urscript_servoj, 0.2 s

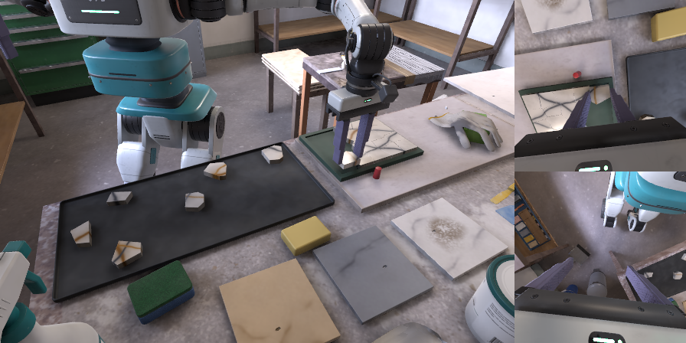R joints 133 49 -97 120 -54 98 -109, 321 -189 291, 0 0 -100, 0 100 0, 128. L joints 89 111 -95 99 -91 85 24, 247 619 63, 0 0 -100, 58 -81 0, 47. Torso joints 302. Camera 870 540 508, -75 -17 -64, -21 98 -2
servoj([2.3143, 0.8605, -1.7001, 2.0920, -0.9341, 1.7109, -1.8967]) # right
rq_move(0) # right
servoj([1.5518, 1.9308, -1.6516, 1.7255, -1.5828, 1.4756, 0.4134]) # left
rq_move(162) # left
set_torso([0.302])

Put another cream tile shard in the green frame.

servoj([1.5459, 1.9288, -1.6639, 1.7241, -1.5836, 1.4579, 0.4133]) # left
rq_move(171) # left
